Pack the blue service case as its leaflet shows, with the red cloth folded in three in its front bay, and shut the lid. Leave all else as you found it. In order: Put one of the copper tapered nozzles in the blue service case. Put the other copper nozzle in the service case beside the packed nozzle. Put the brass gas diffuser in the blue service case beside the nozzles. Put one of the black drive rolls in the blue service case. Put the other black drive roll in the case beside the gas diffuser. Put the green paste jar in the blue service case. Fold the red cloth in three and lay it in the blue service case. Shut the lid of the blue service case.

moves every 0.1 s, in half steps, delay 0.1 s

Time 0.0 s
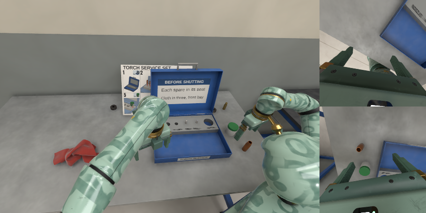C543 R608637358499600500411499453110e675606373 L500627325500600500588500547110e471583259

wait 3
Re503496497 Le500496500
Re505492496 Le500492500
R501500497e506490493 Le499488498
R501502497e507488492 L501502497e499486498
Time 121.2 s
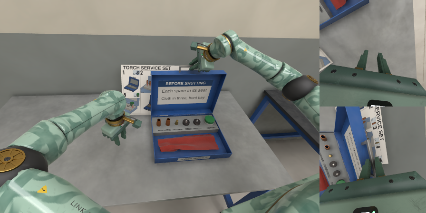C543 R542586416463575555491438578014e625569357 L466637342500600500452500412028e446563275

R512516391487500500500
R512522391486500498500
R512528396487500500500
R512536396488500499506
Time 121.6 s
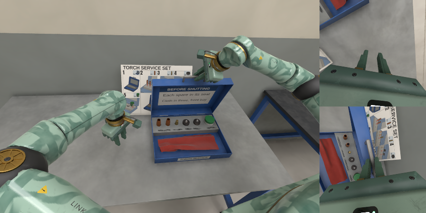C543 R544587396463578550491443582013e633568357 L466637342500600500452500412028e446563275

R511542398488500499506e510520502 L500498500
R511548398488500499500
R509554405489500501500
R508560408489500501500
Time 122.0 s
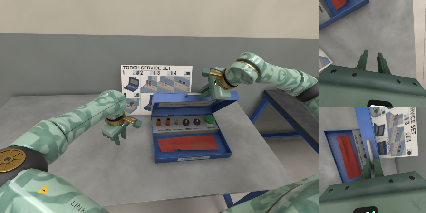C543 R547595375464583544490450586010e636571357 L466637342500600500452500412028e446563275

R508568413488500499500
R508572417488500499500
R508578422488500499500
R508582426487500500500e491536500
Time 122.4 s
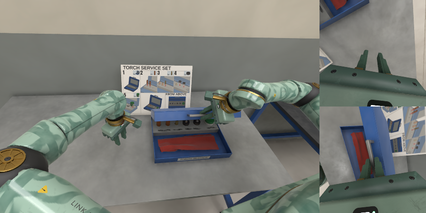C543 R549610355465586538490456589013e636578358 L466636342500600500452500412028e446563275

R507586433487500500500e493528499
R506590440488500499500e493530499
R505592449491500500500e490532498
R506594455493500499500e490530498
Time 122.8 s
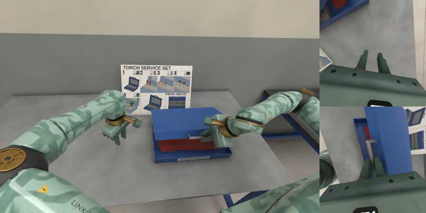C543 R550626343465588533489462592014e634585358 L466636342500600500452500412028e446563275

R506586464e486518498
R504570474500500500500e482502499
R504554480503500501500e480498500
R502542486504500500500e474490501
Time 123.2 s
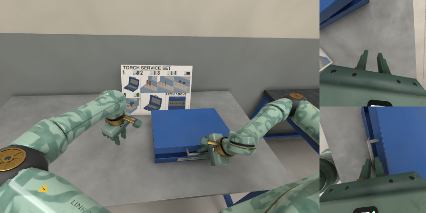C543 R551647335465589530489464593013e631589357 L466637342500600500452500412028e446563275

R502536486507500501500e459462501
R502532486509500500500e433422498
R504524489506500499500e433420493
Re462454493
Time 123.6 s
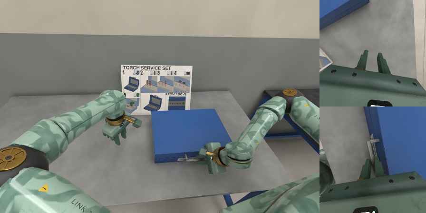C543 R551655334464587535490460591013e622582357 L466637342500600500452500412028e446563275

hold
hold
hold
R504508489497500499511
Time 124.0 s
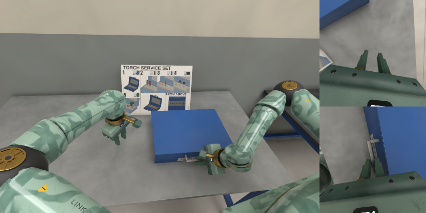C543 R551656334464586537490457590013e618575357 L466637342500600500452500412028e446563275

R504506489
hold
R503496497
R509480491
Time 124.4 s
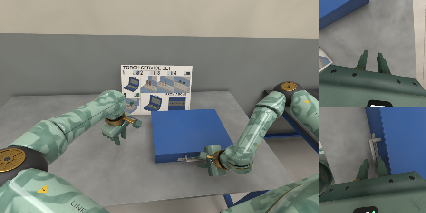C543 R551657333464586537490457590024e618576357 L466637342500600500452500412028e446563275

R517458485497500497500
R530440488488500497500
R535432499476502496536
R536432507469502494500
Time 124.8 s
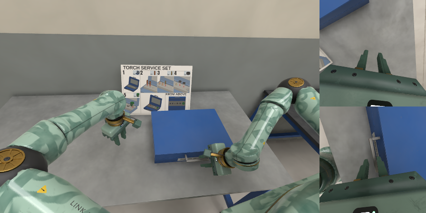C543 R555650331465588533489461591024e623571357 L466637342500600500452500412028e446563275

R535430510467502495500
R535430510468500497500
R533430509468500497500
R528442507472500497500
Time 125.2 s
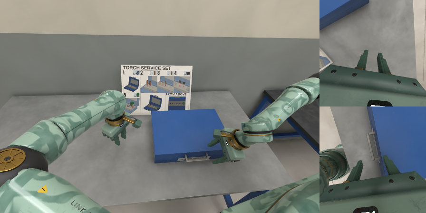C543 R562636332468594513489483598060e643563355 L466637342500600500452500412028e446563275

R522456505479500498500
R512474503488500499500
hold
hold
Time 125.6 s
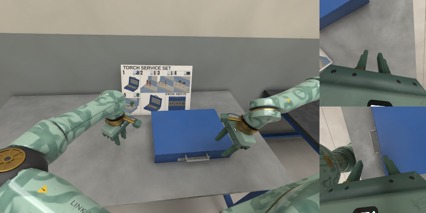C543 R567627334469595499489497599060e653561352 L466637342500600500452500412028e446563275

hold
hold
hold
hold
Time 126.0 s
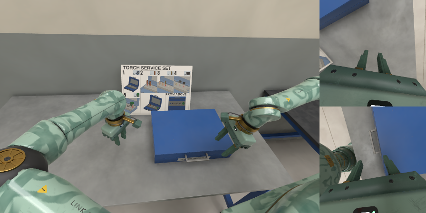C543 R567627334469595498489498599060e653561352 L466637342500600500452500412028e446563275

hold
hold
hold
hold
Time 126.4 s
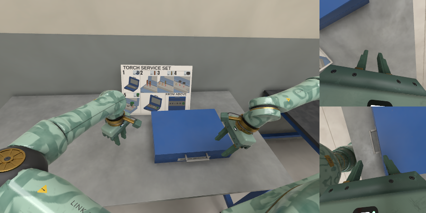C543 R567627334469595498489498599060e653561352 L466637342500600500452500412028e446563275

done
